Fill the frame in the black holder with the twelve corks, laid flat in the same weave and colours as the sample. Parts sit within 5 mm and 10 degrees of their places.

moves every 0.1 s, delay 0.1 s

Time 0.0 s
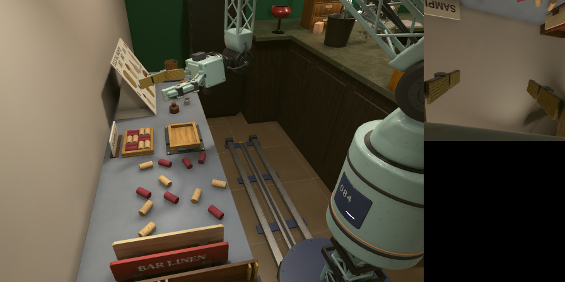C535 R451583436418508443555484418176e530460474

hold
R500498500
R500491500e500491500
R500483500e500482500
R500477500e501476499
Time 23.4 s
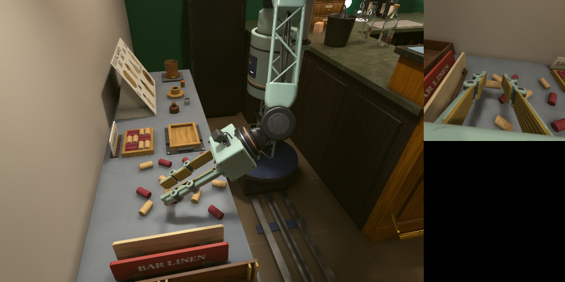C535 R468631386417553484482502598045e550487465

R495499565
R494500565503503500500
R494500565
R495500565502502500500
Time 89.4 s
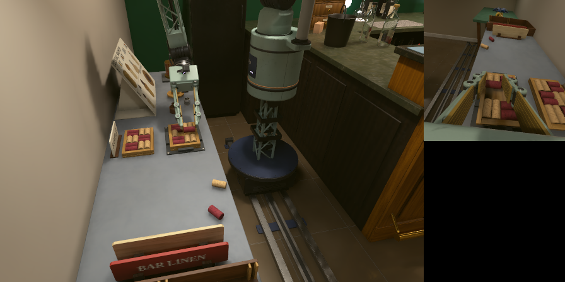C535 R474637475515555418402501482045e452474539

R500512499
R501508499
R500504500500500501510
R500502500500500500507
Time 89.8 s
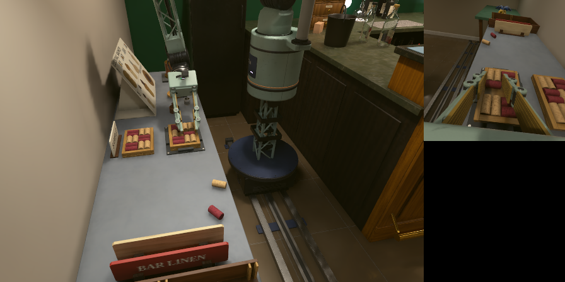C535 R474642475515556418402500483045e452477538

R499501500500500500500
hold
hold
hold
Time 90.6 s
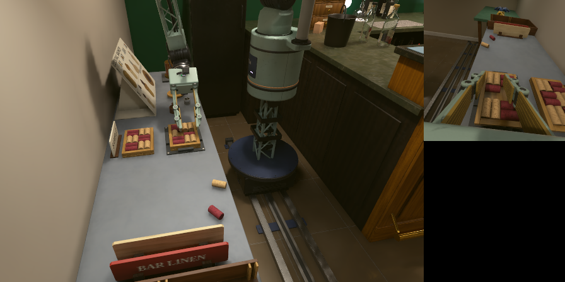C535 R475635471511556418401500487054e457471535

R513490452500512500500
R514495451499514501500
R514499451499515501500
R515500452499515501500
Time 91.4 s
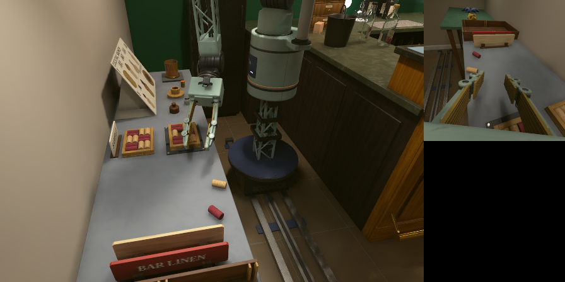C535 R485632433482555418402501522060e493468498

R515500451500517502500
R515500450500517502500
R515501448500518502500
R517501445500518502500
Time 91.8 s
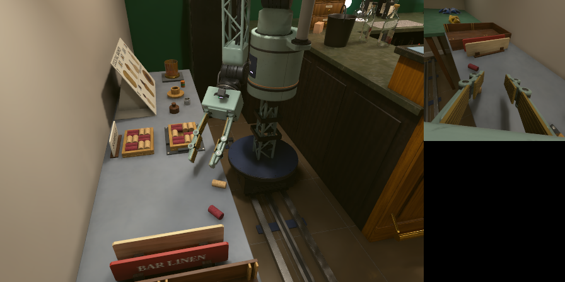C535 R492633408462554425411501546060e527469479

R518501444500518502500
R517501446501517501500
R516504452501515501500
R514507462500511501500
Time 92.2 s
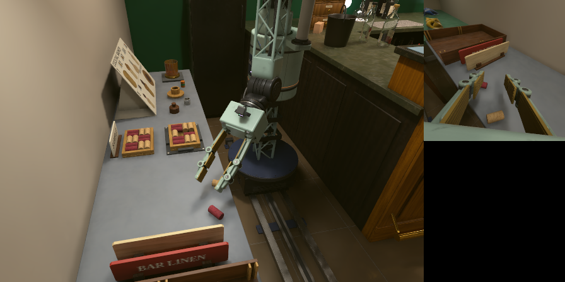C535 R498633385446554435424500565060e550474470

R510511475500508501500
R505512485500505501500
R503508493
R501504498
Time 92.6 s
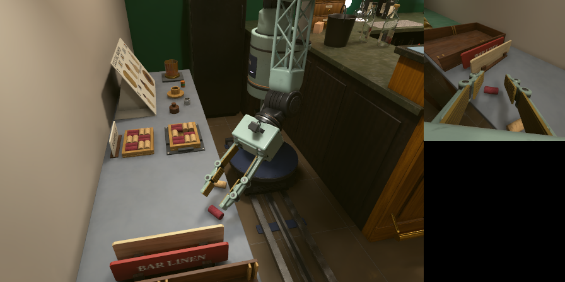C535 R501638378440553440429499571060e557481466

R501500500499500500500
hold
R500502500
R500510500
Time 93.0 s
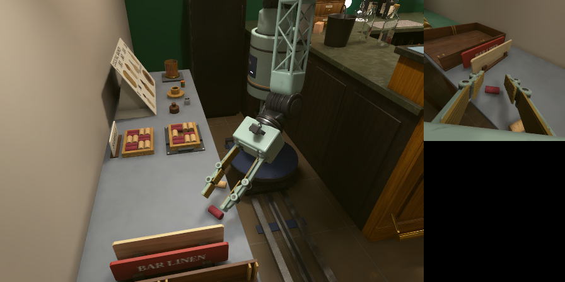C535 R501638378440553440429500571060e558481466

R500519499
R500520499
R500513500
R501506501500500500500
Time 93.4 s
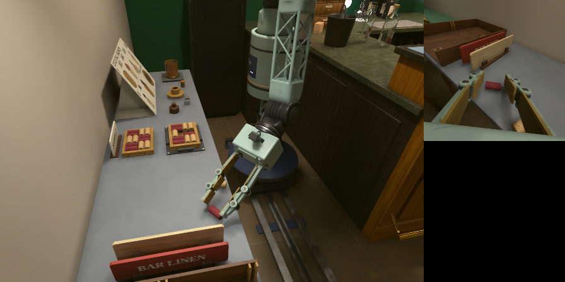C535 R501645377440553440429500571060e557487464

hold
R500500500
R499500500500500500479
hold
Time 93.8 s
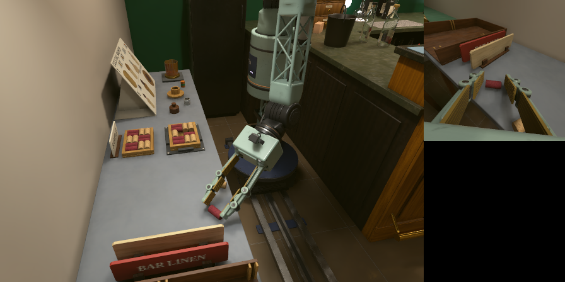C535 R501646378440553440429500571058e557488463

hold
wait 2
R501500500500500500493
R501500500500500500504
R500500500
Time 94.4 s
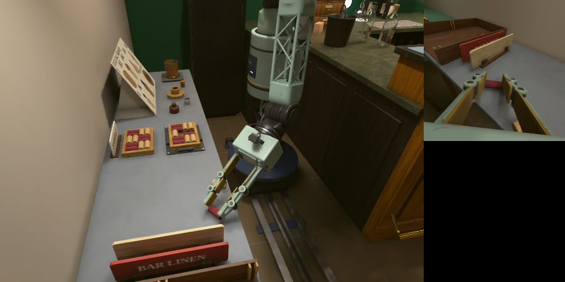C535 R501646378440553440429500571045e557489463

hold
hold
hold
R500489500500499500500
R499477503500497500500
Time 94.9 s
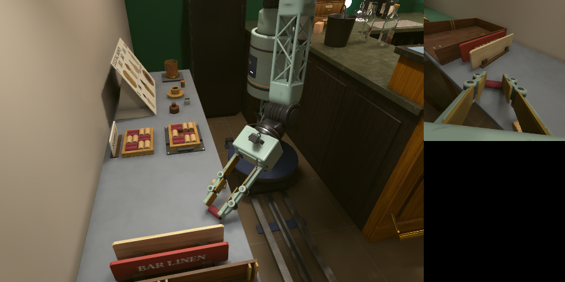C535 R501644378440552440429500570045e557487464

R495468516501494499500
R491467530501490499500
R486475545500487499500
R483487555500485499500
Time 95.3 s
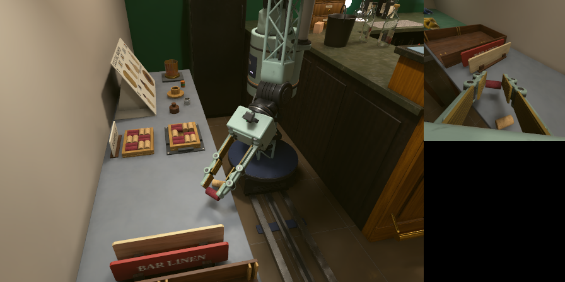C535 R499632387447553434422499563045e552475470

R482497559500484499500
R483500560500483499500
R484501556500484499500
R485501553500484498500
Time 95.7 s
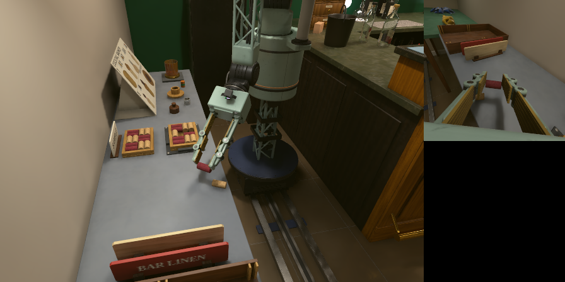C535 R491630415464554424409499542045e523466483

R485501550500484498500
R486501549500484498500
R486501548500485498500
R486501548500485499500
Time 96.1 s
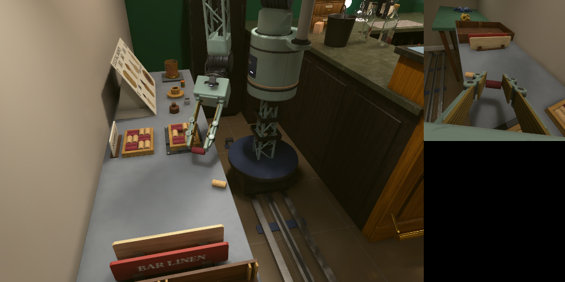C535 R485630436480555419403499523045e496466498

R486501549500485499500
R486500549500485498500
R485500549500485498500
R485501550500486498500
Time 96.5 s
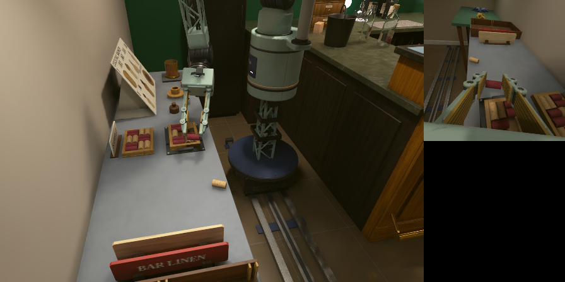C535 R480630455494555417400498506045e478466513

R485504551501486498500
R485507551501487499500
R488513540501489499500
R493518525501492499500
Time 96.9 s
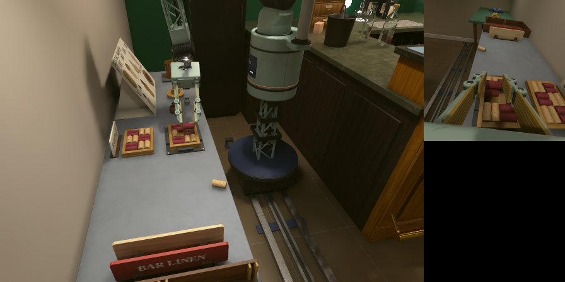C535 R473633478511555417401499486045e454468541

R497520511
R499518504
R500514500
R501511499
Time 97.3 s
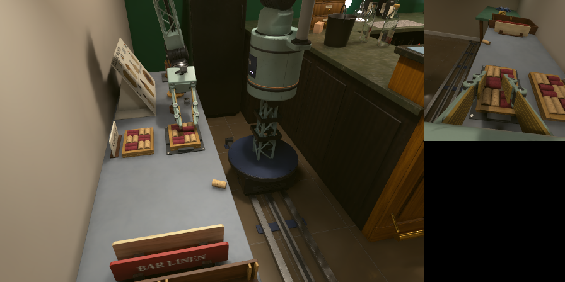C535 R472640481515556418402500482045e449475544

R501506500
R501503501500500500510
R501502501500500500508
R500501500
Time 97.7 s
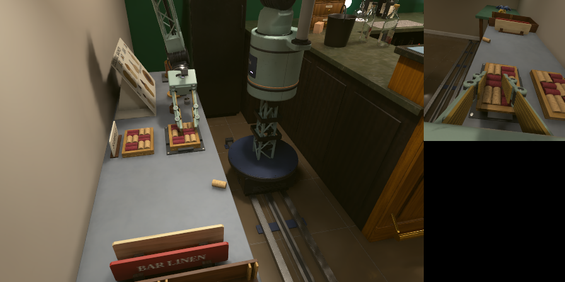C535 R473642481515556418402500482045e448478543

hold
hold
hold
R501489499
R503478495500502500507
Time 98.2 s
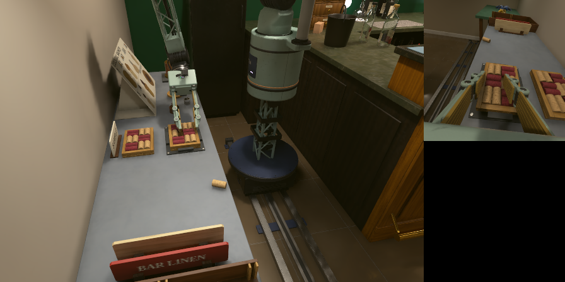C535 R473642480514556418402500483053e449476543

R509475479500504500500
R515481461500507500500
R520489451500509500500
R522495449499510500500
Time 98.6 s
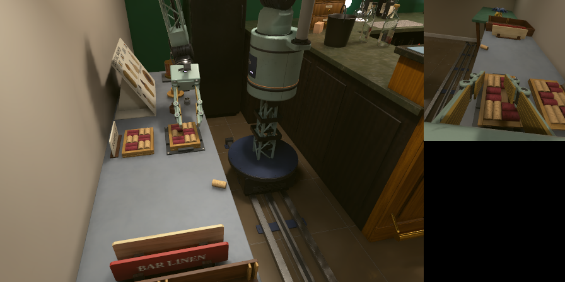C535 R477633469509556418401501490060e463467529

R521499448499510501500
R521500449499511501500
R522500450499511501500
R521501450499511501500
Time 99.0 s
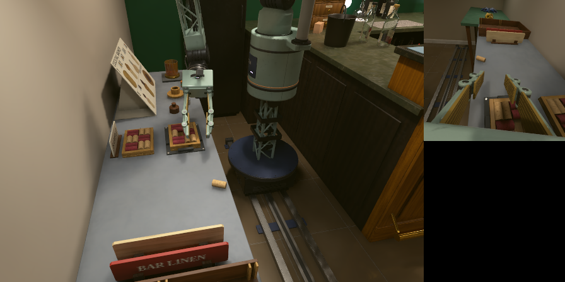C535 R487632447497556417400501504060e484467506

R521501450499511502500
R522500448500512502500
R523501446500512501500
R521503450500511501500
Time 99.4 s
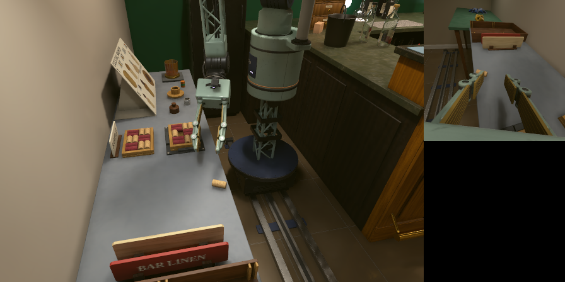C535 R495632427487555418401501516060e503468492

R518507458500509502500
R513511471500507502500
R508514483500505501500
R503510492
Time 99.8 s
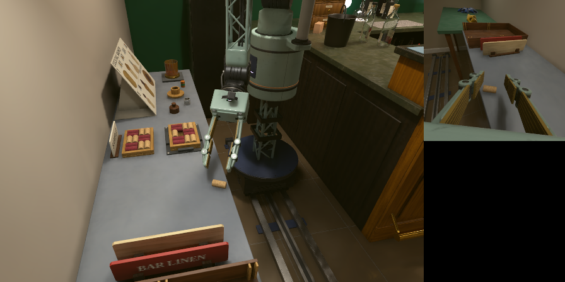C535 R503636408476555420404500528060e525472479

hold
hold
R501510500
R501519500
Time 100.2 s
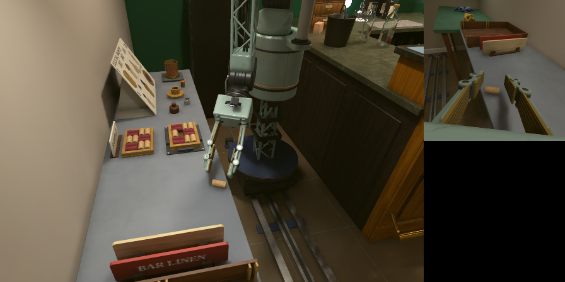C535 R503637407475555420405500530060e526473478

R501519500
R500513501
R500508501
hold
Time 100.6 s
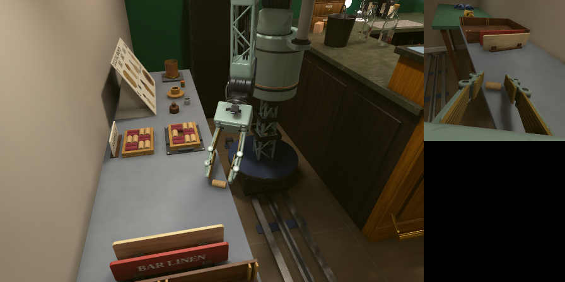C535 R504645407475555420405500530060e525481475

hold
R500499500500500500479
hold
hold
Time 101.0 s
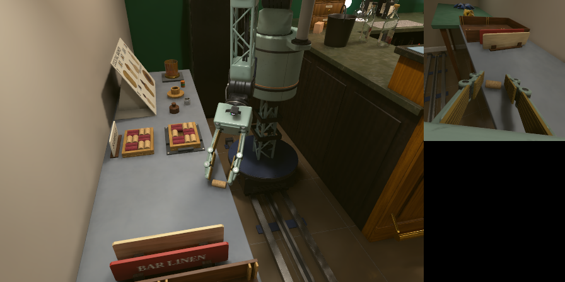C535 R504645407475555420405500530059e525481475

hold
hold
hold
R500500500500500500493
R500500500500500500504
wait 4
R500489501500502500500
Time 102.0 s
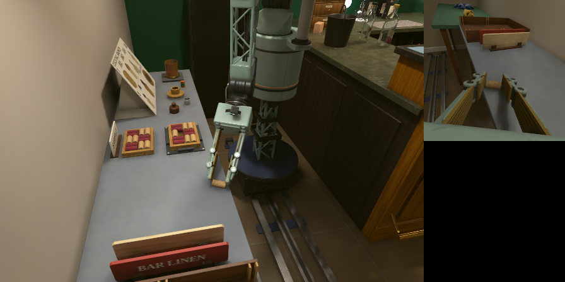C535 R504645407475555420405500530045e525481475

R499477504500505500500
R493468515501511500500
R484468528501517500500
R477477543500522501500
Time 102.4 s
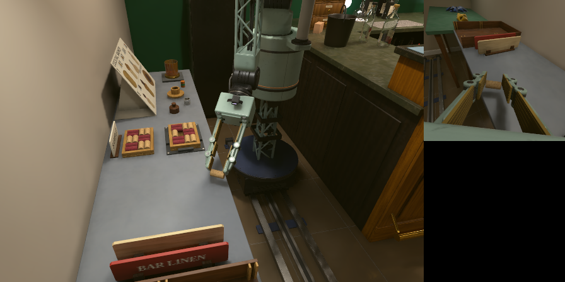C535 R500633414465555424410501543045e530468478

R472489553500525502500
R470497555500527502500
R470500555501529502500
R471501555502530502500
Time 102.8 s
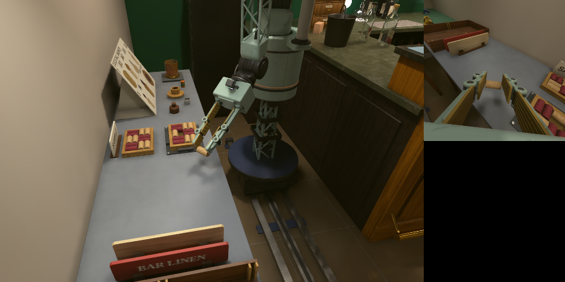C535 R488630437442555440430503571045e534465479

R471501554502529503500
R470501555502528502500
R470502555502528502500
R474503550502524502500
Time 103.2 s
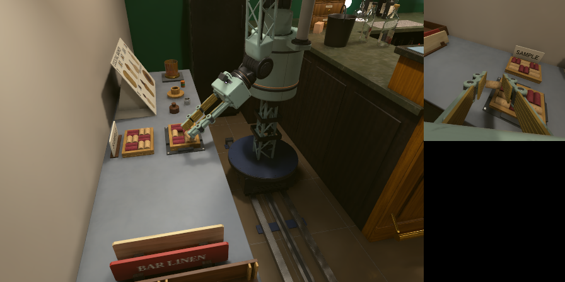C535 R477630457425555463457502590045e537466478

R479504541502519501500
R484507529502514501500
R490509519502510501500
R496507509
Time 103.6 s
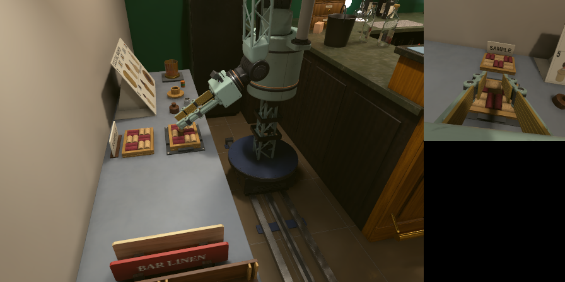C535 R468632474418555483480500598045e534469477

hold
hold
hold
R499507500
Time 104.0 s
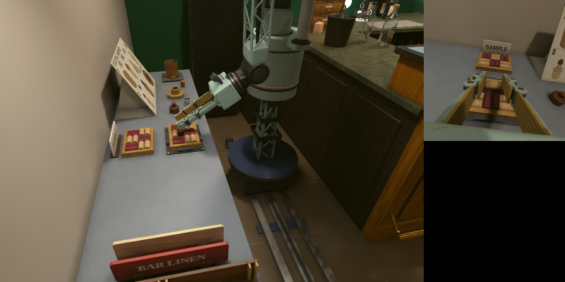C535 R468633474417554485482499598045e534470477

R499514500
R499515500
R501511500
R501508500
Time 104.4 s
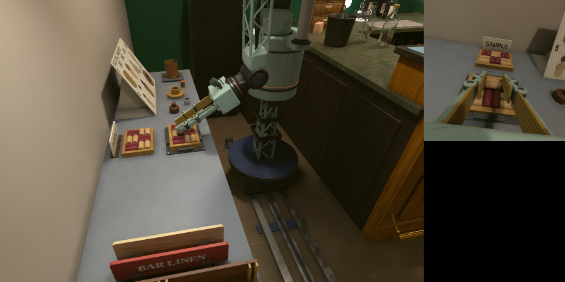C535 R467639474417554485482499598045e533476474

R500506500
R499504500
R500503500500500499510
R500502500500501500507
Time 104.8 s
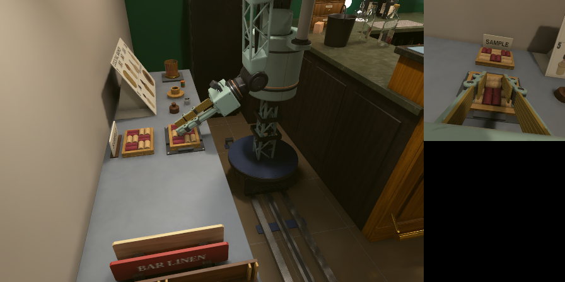C535 R467641474417554485482499598045e533477473

hold
R500501500500500500500
hold
hold
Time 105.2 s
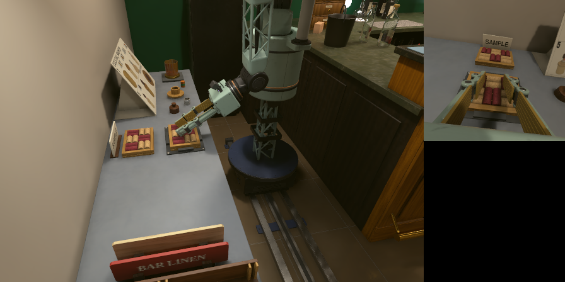C535 R467641474417554485483500598052e533478473

hold
R500493500
R502484500500500499527
R508473501
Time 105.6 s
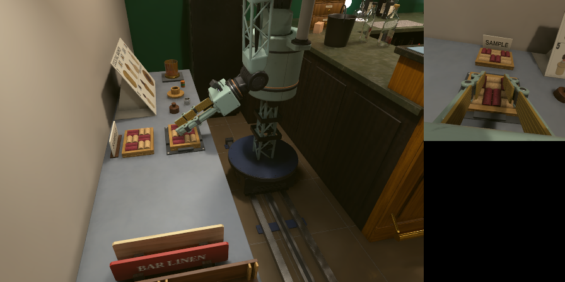C535 R468637474417554485483500598052e534474475

R516465502500500500540
R525460504501500500540
R530461505501500500539
R528466505500501501500
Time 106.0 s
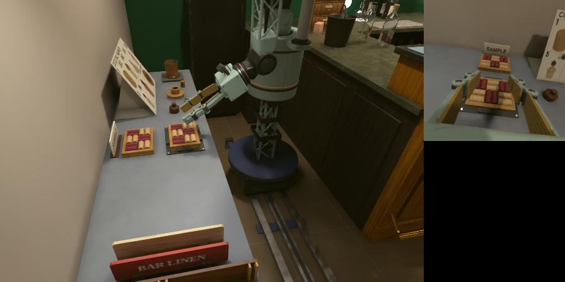C535 R478621476418555484481500598095e545457481

R524473505
R517482503
R511488502
R504495500
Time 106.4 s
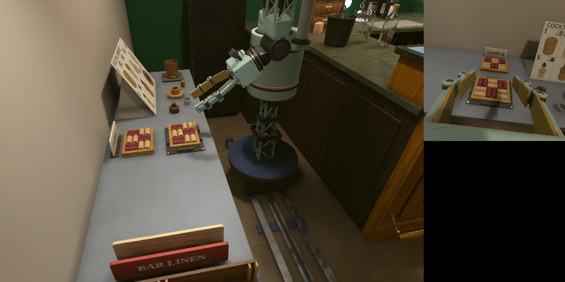C535 R486612478418554485482500598106e554448484

R501499500
hold
R500500500
hold
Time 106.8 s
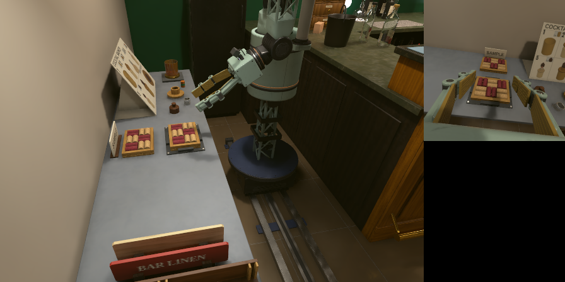C535 R486612478417554485483500598106e555448484

hold
hold
hold
hold
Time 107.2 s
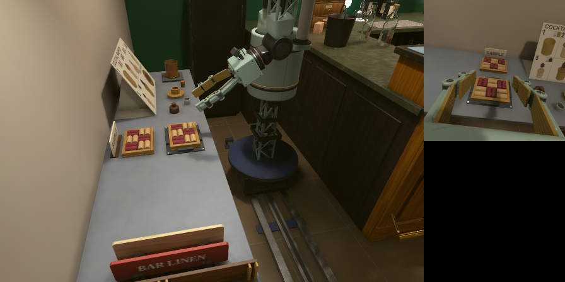C535 R486612478417554485483500598106e555448484

hold
hold
hold
hold
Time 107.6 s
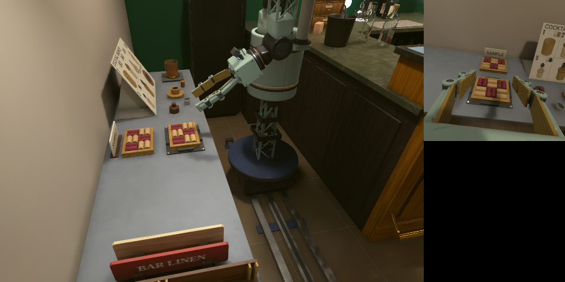C535 R486612478417554485483500598106e555448484

done
